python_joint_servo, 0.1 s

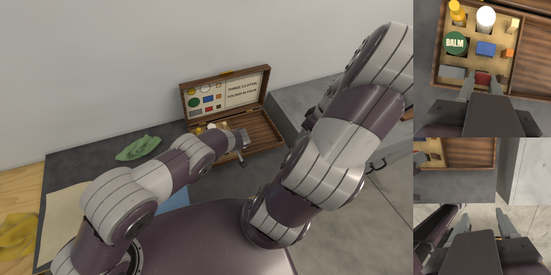R joints 50 13 17 112 0 38 -64, 281 -451 258, 0 -1 -100, 26 -97 1, 61. L joints -57 44 55 37 -33 37 86, 406 -206 72, 38 2 -93, 7 -100 1, 33. Torso joints 834. Base. Head -14 57. Camera 9 -20 836, 52 -13 -84, -25 -97 0
right.servo_j([0.867, 0.220, 0.300, 1.950, -0.005, 0.664, -1.122])
right.gripper.move(0.061)
left.servo_j([-0.990, 0.776, 0.957, 0.641, -0.574, 0.645, 1.508])
left.gripper.move(0.033)
torso.move(0.834)
base.move(0.000, 0.000, 0.000)
head.move(-0.250, 1.000)

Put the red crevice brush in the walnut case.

left.servo_j([-0.988, 0.787, 0.957, 0.636, -0.578, 0.638, 1.509])
left.gripper.move(0.028)
